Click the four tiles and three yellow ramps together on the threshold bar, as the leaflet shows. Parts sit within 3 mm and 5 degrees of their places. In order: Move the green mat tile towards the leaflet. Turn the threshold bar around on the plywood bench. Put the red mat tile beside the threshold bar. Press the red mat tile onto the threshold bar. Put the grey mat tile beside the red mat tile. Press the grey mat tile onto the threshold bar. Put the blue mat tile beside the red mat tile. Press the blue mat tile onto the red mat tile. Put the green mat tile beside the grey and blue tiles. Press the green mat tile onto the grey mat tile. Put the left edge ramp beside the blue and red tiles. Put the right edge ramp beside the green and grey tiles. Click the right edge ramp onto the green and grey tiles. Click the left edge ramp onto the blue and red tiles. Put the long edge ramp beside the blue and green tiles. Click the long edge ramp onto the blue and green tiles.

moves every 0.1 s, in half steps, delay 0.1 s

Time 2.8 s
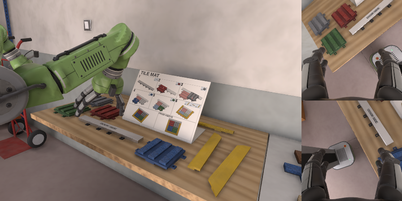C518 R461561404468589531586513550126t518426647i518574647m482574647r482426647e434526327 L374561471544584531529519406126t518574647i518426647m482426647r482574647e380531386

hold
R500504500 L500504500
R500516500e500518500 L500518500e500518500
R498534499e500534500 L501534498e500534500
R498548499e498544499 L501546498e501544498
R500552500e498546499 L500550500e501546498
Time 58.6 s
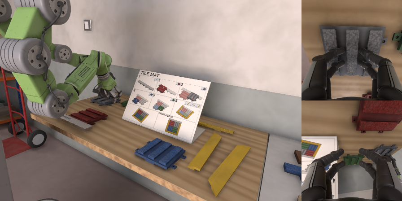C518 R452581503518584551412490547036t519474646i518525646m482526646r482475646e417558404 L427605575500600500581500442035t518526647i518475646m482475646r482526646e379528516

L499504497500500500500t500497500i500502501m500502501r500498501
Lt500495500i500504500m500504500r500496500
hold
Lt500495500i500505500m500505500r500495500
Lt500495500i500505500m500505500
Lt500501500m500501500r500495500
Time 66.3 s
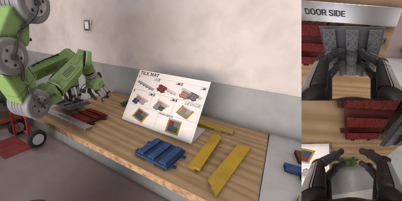C518 R438581500517585550412490547036t519474646i518525646m482526646r482475646e403558401 L389599522501600500417501556024t518519646i518480646m482480646r482520646e333555471

hold
L498500499502500501500
hold
hold
hold
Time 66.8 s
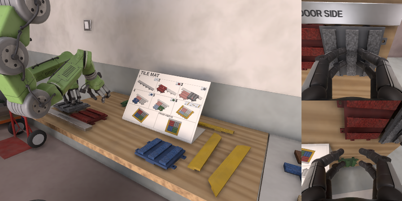C518 R438581500517585550412490547036t519474646i518525646m482526646r482475646e403558401 L388600522500600500417500556024t518519646i518480646m482480646r482520646e333556471

hold
hold
hold
L497498496
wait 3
L497498496
L495500496498500499500
L497506496
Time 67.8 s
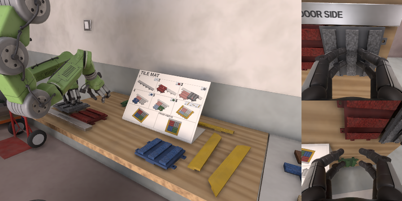C518 R438581500517585550412490547036t519474646i518525646m482526646r482475646e403558401 L388600521500600500417500556024t518519646i518480646m482480646r482520646e333556470

L499510497
L499510497
L499510497
L498510499
L499508497
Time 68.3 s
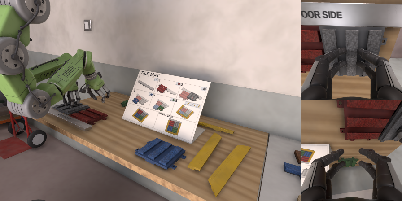C518 R438581500517585550412490547036t519474646i518525646m482526646r482475646e403558401 L388603521501600499417501556024t518519646i518480646m482480646r482520646e332557470

L499506497
L499506497
L499504497
L499504497t500492498i500513496m500513496r500488496
Lt500497499i500505499m500505499r500496499
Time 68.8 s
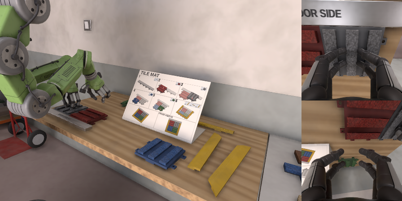C518 R438581500517585550412490547036t519474646i518525646m482526646r482475646e403558401 L388605521501600500417501556024t518519646i518480646m482480646r482520646e332557470

Lt500501500i500499500m500499500r500501500
Lt500501500i500499500m500499500r500501500
Lt500502500i500498500m500498500r500502500
Lt500502500i500497500m500498500r500502500
Lt500504500i500496500m500496500r500504500
Lt500504500i500496500m500496500r500504500
Lt500504500i500496500m500496500r500504500
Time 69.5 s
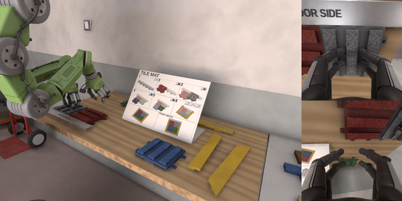C518 R438581500517585550412490547036t519474646i518525646m482526646r482475646e403558402 L388605521501600500417501556031t518523646i518476646m482476646r482523646e332557470

Lt500504500m500497500
Li500497500m500497500r500503500
L496494498r500502501
L496486498t500506501i500494500m500494500r500507501
L498480499t500509500i500490500m500490500r500510500
L499480497500502500500t500513500i500487500m500486500r500514500
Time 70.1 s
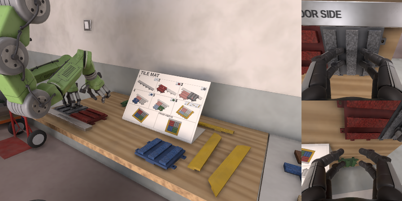C518 R438581500517585550412490547036t519474646i518525646m482526646r482475646e403558402 L388603521501600499417501556042t518529647i518471646m482471646r482529647e332556470

L496486494500516500500t500515500i500484500m500484500r500516500
L493490490503530499500t500517500i500482500m500482500r500518500
L490494484503546499500i500487500m500487500r500513500
L489494482503558499500
L487496481503562499500
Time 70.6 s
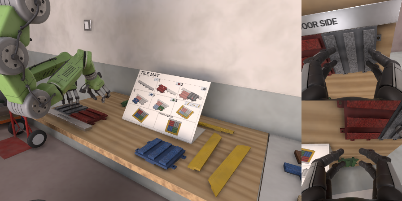C518 R438581500517585550412490547036t519474646i518525646m482526646r482475646e403558401 L386601519501600501435500576085t518551647i518449646m482449647r482550647e330557467

L487498481502564501500
L488500479502564501500
L488498479503562499500
L487500481504562500500
L487500481504564502500
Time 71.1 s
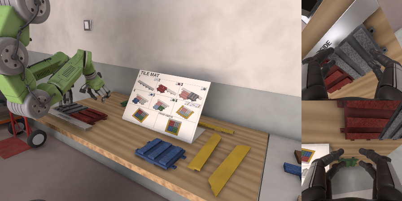C518 R438581500517585550412490547036t519474646i518525646m482526646r482475646e403558402 L383600514503600502488498599087t518552646i518448646m482448646r482552647e325559463

Re500498500 L487500481504564502500e486514487
L487500481504562502500
L489500482504556502500
L490500484502548501500
L493500488502536501500
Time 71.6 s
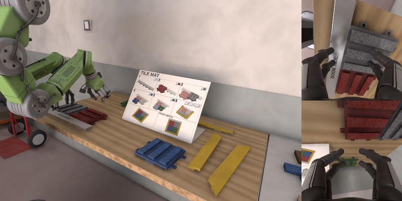C518 R438581500517585550412490547036t519474646i518525646m482526646r482475646e403558401 L380600509503600504546495588087t518552646i518448646m482448646r482552647e321562460

L494500493502522501500
L497500496500510500500
hold
L498498499500500500500
hold
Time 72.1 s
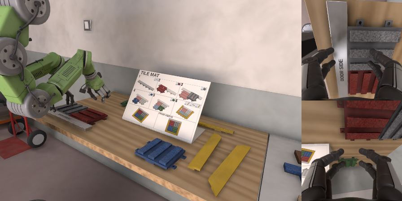C518 R438581500517585550412490547036t519474646i518525646m482526646r482475646e403558401 L379600508503600504556495583087t518552646i518448646m482448646r482552647e320562459

hold
L500508500
L500516500
L500518500
L500518500502500501500
L498520499
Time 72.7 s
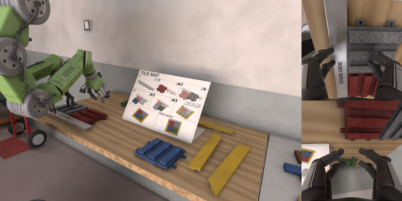C518 R437581500517585550412490547036t519474646i518525646m482526646r482475646e403558401 L380604508503600505556494583087t518552646i518448646m482448646r482551646e320563459

L497524496
L497530496
L497536496496500503500r500501501
L497542496i500500501m500500501
L497544496r500501502
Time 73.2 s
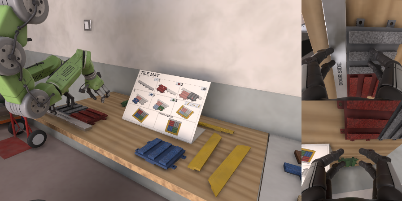C518 R437581499518584551412490547036t519474646i518525646m482526646r482475646e403557401 L380604509504600505556493583088t518552646i518447645m482447645r482551645e320563459

L497548496i500500502m500501502
Lr500502502
L495540496i500501503
R504504506 L502504505500500500500t500499501i500503503m500504503r500501503
L502504505500500500500i500503503
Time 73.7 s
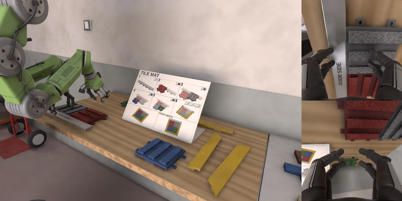C518 R438582500517584551412490547036t519474646i518525646m482526646r482475646e403558401 L380604509504600504555494583088t518551647i518447647m482448647r482551647e321563459

Lt500499500i500503502m500503501
Li500505501m500502500
L499508497i500506500m500502499
L499506497r500502500
L500504500i500506500
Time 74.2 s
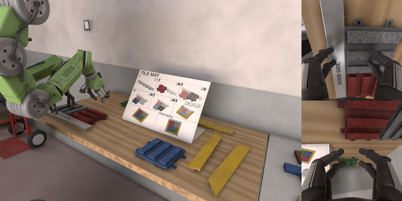C518 R437581500518584551412490547036t519474646i518525646m482526646r482475646e403558401 L380604509504600505555494583087t518551647i518448647m482450647r482552648e321563459

L500502500i500506499m500499499
L500500500r500501499
L498496499t500501500i500500499m500498500r500503499
L498488499i500496500
L499484497r500501499
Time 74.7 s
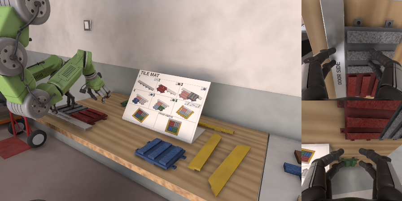C518 R438581500517585550412490547036t519474646i518525646m482526646r482475646e403558401 L380603509504600505556494583084t518551647i518451646m482449647r482553647e321563459

L499484497t500501500i500497500r500499500
L499488497
L498494499i500499500
L500498500
hold
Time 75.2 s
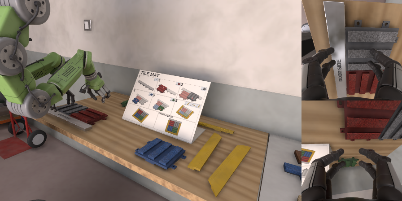C518 R438581500517585550412490547036t519474646i518525646m482526646r482475646e403558401 L380600509504600505555494583087t518552647i518448647m482448647r482552647e321562460

hold
hold
R507500494501508503500 L499486497500498500500t500495500i500505500m500505500r500496500
R518500491501516507500 L499472497500494500500t500489500i500511500m500510500r500490500
R533502487501528512500 L498458499501480498500t500488500i500512500m500512500r500489500
R546504482504540515500 L498448499500466496500i500512500m500512500r500489500
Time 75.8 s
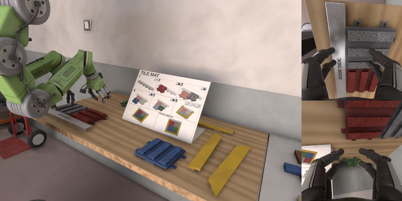C518 R440582499518585549417487554036t519474646i518525646m482526646r482475646e403557402 L380596509504600505552494585074t518545647i518455647m482454647r482547647e322560460

R558506476507550519500 L498448499499450493500t500496500i500512500m500512500r500488500
R565506471506556520500 L499454497500440491500t500497500i500512500m500512500r500488500
R567506470508558521500 L499456497500436491500t500493500i500511500m500511500r500488500
R568506468509560519500 L499456497498434490500t500488500i500505500m500505500r500495500
R566504467509560518500 L498458499496434489500t500489500i500504500m500505500r500494500
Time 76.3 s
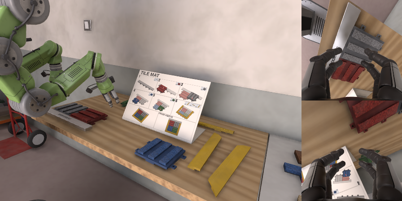C518 R457583492525586544455470584036t519474646i518525646m482526646r482475646e403556404 L380583509508599508504492600048t518536647i518471647m482471647r482530647e321552459

R564504466509560518500 L498458499496434489500t500497500i500506499m500507499r500494499
R563504463512560517500 L498458499496434489500t500498500i500502500m500502500r500497500
R562502461513560515500 L498460499497436488500t500497499i500504499m500504499r500496499
R560502457513560515500 L499464497496442489500t500497500i500499500m500498500r500501500
R559502455516560514500e503500504 L499466497496450489500e489460490
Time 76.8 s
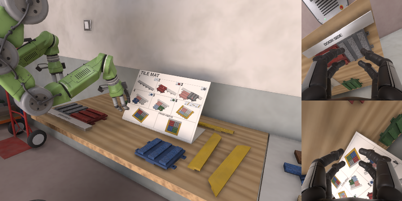C518 R476585481534587536517457588036t519474646i518525646m482526646r482475646e405556406 L380572509513598511442499581034t518526646i518476646m482476646r482524646e319545458

R556502451516560514500e504504502 L498472499497460492500e492470494
R551502447516558514500e502500501 L498480499498468495500e498492499
R548502441516558512500e500502500 L500486500498476495500e498492499
R545504437516560512500 L500488500497486496500
R542506434516560512500 L499494497498494499500
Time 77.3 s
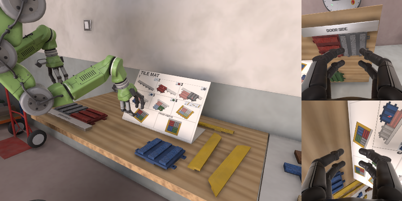C518 R490586468540587530561450562036t519474646i518525646m482526646r482475646e405556406 L380567509515598513422504563035t518526647i518475646m482474646r482526646e318539457

R539508430516558512500
R538508427516558512500 L498500499
R536510427515558511500
R535512426515558511500
R533514425515558509500
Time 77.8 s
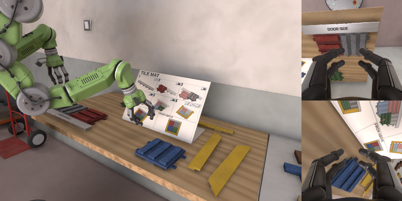C518 R500588449543588521588454512036t519474646i518525646m482526646r482475646e406555406 L380566509515598512421504562035t518526647i518475646m482474646r482526646e318539457

R531514424514558509500
R531512424514556507500
R529512428513554506500
R524512434511548505500
R519510445510540502500
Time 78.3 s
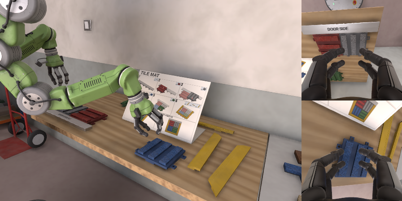C518 R509592428544589511584463461036t519474646i518525646m482526646r482475646e408555406 L380566509515598512421504562035t518526647i518475646m482474646r482526646e318539457

R514508456508532502500
R510504469504522500500
R507502481503514499500
hold
R499500497500502500500
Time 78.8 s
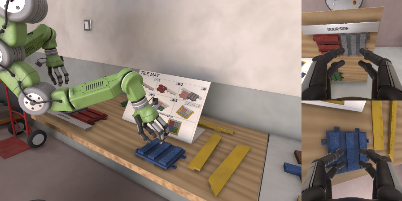C518 R512594419545589506573467440036t519474646i518525646m482526646r482475646e409555406 L380566509515598512421504562035t518526647i518475646m482474646r482526646e318539457

hold
R498498499
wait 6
R497498501
hold
hold
hold
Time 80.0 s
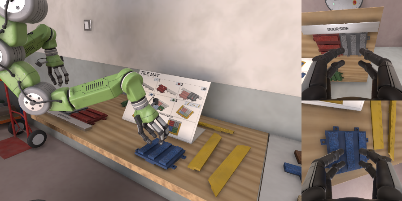C518 R512594419545589506573467440036t519474646i518525646m482526646r482475646e409555406 L380566509515598512421504562035t518526647i518475646m482474646r482526646e318539457

R503502499499500506500
R504502500498500514500
R508502502498500523500
R512504503497500530500
R514506502496500531500
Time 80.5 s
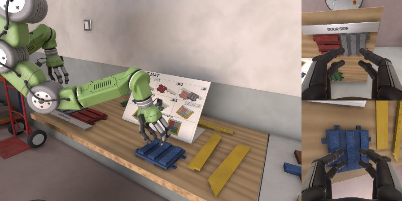C518 R513595420531595504577478441036t519474646i518526646m482526646r482475646e419552407 L380566509515598512422504562035t518526647i518475646m482474646r482526646e318539457

R513508501496500533500
R513510501496500531500
R510512502495500529500
R508514502498500523500
R504516500499500517500
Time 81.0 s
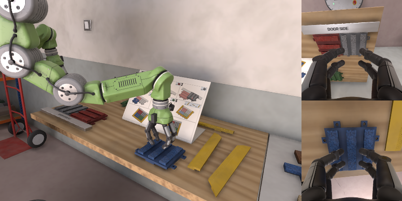C518 R516599420504600501581497441036t519474646i518526646m482526646r482475646e438545410 L380566509515598512422504562035t518526647i518475646m482474646r482526646e318539457

R501518498498500510500
R497518501
R497518501
R498516499501500498500
R498514499
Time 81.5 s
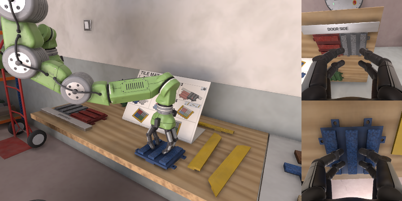C518 R516605420499600500581501441036t519474646i518526646m482526646r482475646e440545410 L380566509515598512421504562035t518526647i518475646m482474646r482526646e318539457

R498510499
hold
Ri500501501m500500501
Rt500502501i500499501m500498501r500502501
Rt500505500i500496500m500496500r500504500
R496506500i500496500m500495500
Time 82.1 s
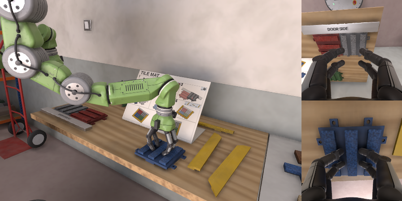C518 R517605420500600500581500441033t519476647i518525647m482525647r482475647e440545410 L380566509515598512421504562035t518526647i518475646m482474646r482526646e318539457

Rt500506500i500495500m500495500r500506500
Rt500505500i500495500m500495500r500505500
Rt500505500m500495500r500505500
Rt500500499i500499500m500499500r500505500
Rt500502499i500498499m500498499r500501499
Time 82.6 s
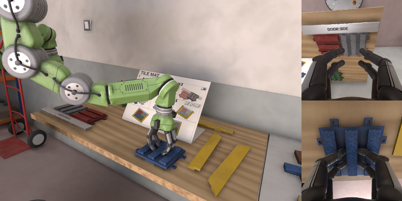C518 R516605420500600500581500441027t519479647i518522647m482522647r482479647e440546410 L380566509515598512421504562035t518526647i518475646m482474646r482526646e318539457

Rt500507498i500492498m500492498r500507498
Rt500511496i500485495m500485495r500513495
R498504499t500514496i500481494m500482494r500517494
R498500499i500482494
R496494498i500483494
R498486499
R498480499
R497482501
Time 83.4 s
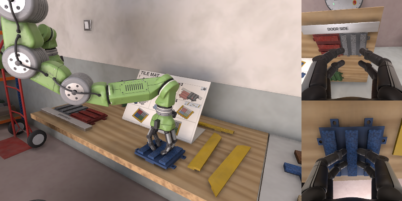C518 R517604420500600500581500441024t519481647i518521646m482521646r482481646e440545410 L380566509515598512421504562035t518526647i518475646m482474646r482526646e318539457

R496486500
R498490499
R498494499
hold
hold
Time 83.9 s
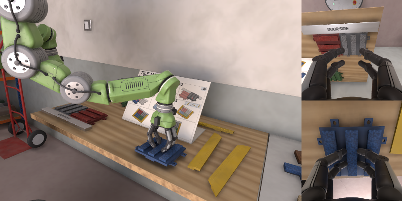C518 R516602420500600500581500441024t519481647i518521646m482521646r482481646e440544410 L380566509515598512421504562035t518526647i518475646m482474646r482526646e318539457

R495482502
R489464508
R478450529
R459446554500498500500
R441456579
